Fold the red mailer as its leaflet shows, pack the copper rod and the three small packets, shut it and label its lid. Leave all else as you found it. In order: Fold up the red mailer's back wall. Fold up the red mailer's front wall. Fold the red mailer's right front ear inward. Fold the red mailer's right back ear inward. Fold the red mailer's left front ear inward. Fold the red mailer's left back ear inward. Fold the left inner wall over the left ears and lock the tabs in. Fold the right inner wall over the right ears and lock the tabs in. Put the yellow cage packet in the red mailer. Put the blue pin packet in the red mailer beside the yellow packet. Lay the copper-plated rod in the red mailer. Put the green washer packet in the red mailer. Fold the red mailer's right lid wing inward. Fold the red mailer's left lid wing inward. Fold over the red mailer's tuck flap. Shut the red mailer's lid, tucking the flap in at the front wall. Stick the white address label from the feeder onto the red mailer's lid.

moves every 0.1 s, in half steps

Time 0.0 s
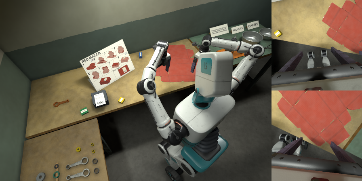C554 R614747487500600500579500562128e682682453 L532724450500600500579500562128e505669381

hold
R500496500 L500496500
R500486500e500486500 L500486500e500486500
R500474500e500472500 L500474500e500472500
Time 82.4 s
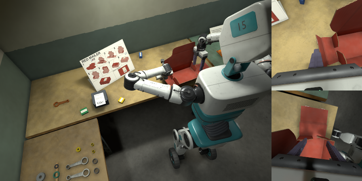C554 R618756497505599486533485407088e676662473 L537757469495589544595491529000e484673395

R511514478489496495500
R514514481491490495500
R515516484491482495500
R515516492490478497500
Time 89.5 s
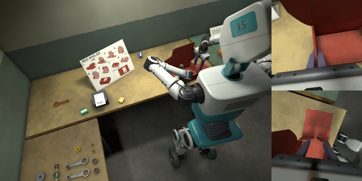C554 R618757499500600500544500410057e681658472 L564771475476582552592502539009e514681436

R503506497 L504498501
R503486497 L504498499501502496500
R498462499502496501500 L503496497
R492446500503492503500 L499496496
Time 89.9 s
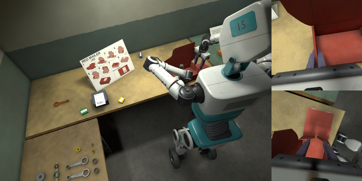C554 R619755499500600500544500410058e682656471 L565771475478582553592501539008e513681436

R475460494503476505500 L499498496500498500500
R457482489503458509500 L499500496500496500500
R446496485507448513500
R442498484508444513460e489506503
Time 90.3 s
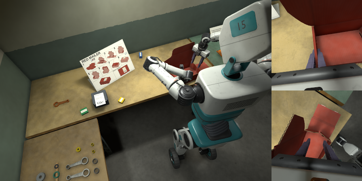C554 R610748497493600502567506426058e681655471 L565771474477582552592500540008e514681436

R440498484507442513460e484508503
R440500484507442513460
R442500484506442514460
R442500484506442514471
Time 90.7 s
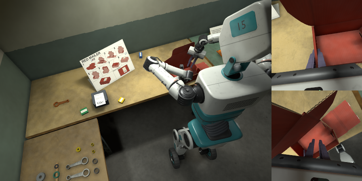C554 R599748494484599503589516457019e678659472 L565771474477582552592500540008e514681436

R441500482508442513500
R441500482508442513500
R441498482506442514500
R443498482506444514500
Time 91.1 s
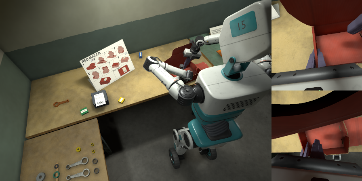C554 R584747489473596497596528506000e674665473 L565771474477582552592500540008e514681436

R439502479507448513500
R436504478507452511500e454522500
R429512478504468508500e440520496
R424520481501486504500
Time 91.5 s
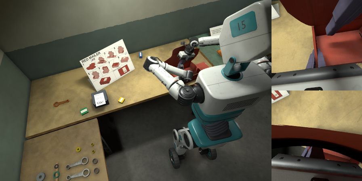C554 R572748485468594491587533537000e664670473 L565771474477582552592500540008e514681436

R442530484
R466536489
R486536498
R498534499
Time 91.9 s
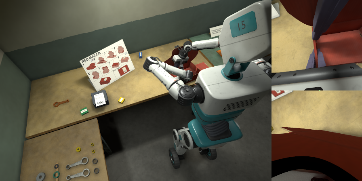C554 R561755482467594490585534539000e655675472 L564772474477583551591501540009e513681435

R502536501 L503492503
R504544501
R503544503
R505544504
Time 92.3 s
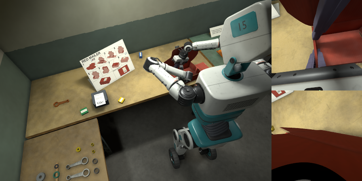C554 R561755482465593489584536539000e656677472 L564772474477582552591500540009e513682436

hold
hold
R505546504 L506488502501500498509
R505548504
hold
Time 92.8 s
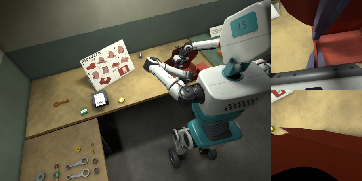C554 R561755482464593488584537539000e656677472 L564772474477582553591500541009e513682436

hold
L504494501500502500509
hold
L503498503
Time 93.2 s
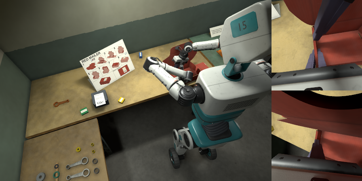C554 R561756482465593489584537539000e656677472 L564771473476582553591500540010e513681435

hold
hold
hold
R504540501
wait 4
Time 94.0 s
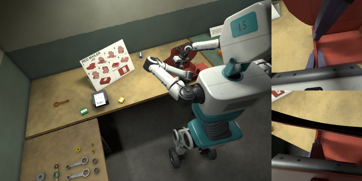C554 R561756482465593489584537539000e656677472 L564771473477582553592500540010e513681435

hold
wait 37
R504522499504500493500 L503500503500500500520
R506504500
R516482501505500491500
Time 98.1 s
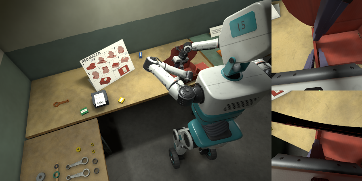C554 R562756482468594490585534540000e656676472 L565771474477582553591500540028e513681436

R530462505505500491500 L501500503
R555464517505500489500
R582482525504500487500e551464505 L501496498498500499500
R601494533502500486500 L502480494496500499500
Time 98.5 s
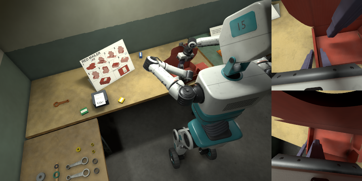C554 R576750486476597494588525541000e662669473 L565769474477582552592500540030e514680436

R606496535502500486500 L503458490493500496500
R606498537502500486500 L502438486489500495500
R606498537503500484500 L501426484489500495500
R608500536503500484500 L503432482489498496500
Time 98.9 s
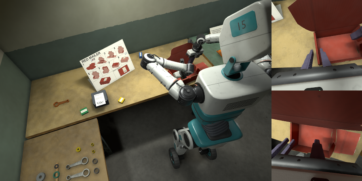C554 R599749494486599496590515541000e677666474 L565755471480587546592499540030e509671432

R608500536502502486500e559484493 L506448487489498496470
R606506535502502486500 L515476505485502487500
R604512535502500486500 L527502521480504477500
R603520532504500489500 L540514533472504468500
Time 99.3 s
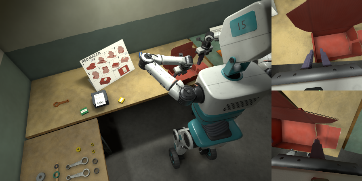C554 R623751502495600498591505541000e690664472 L570751472492594534592494540020e506668429

R603528532504500489500 L551516539468504461500
R598536537502500492500e545510489 L553516539469506459500
R587544544501500496500 L549522538473506464500
R579550548 L545538531482504476500
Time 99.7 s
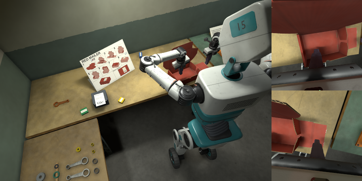C554 R643759511499600500591501541000e701667469 L581756481519597512589478540000e507675430

R572558543501500498500 L542552521491502489500
R557564532 L537560516
R537564522 L531562514501500498500
R520550510 L524558512
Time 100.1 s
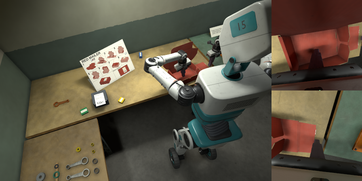C554 R654772517500600499591500541000e704675469 L588769484522597509589476540000e513683436

R505532504 L515548507e521518513
R500514500 L510534503e514508509
L502526501e504512501
L498524499
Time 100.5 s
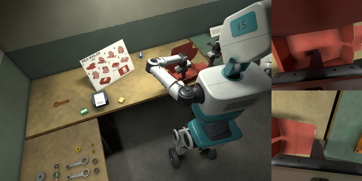C554 R654775517500600500591500541000e704677469 L590774485523597510588475539000e516686437

L498530499
L498530499499500502500
hold
hold
R494504500
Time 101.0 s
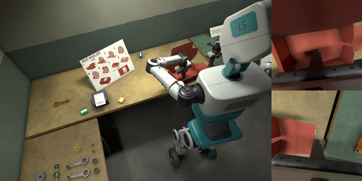C554 R654775517500600500591500541000e704677469 L590774485523597511589475539000e516687437

R489504501500498500500
R485504500
R483504501
R485502502
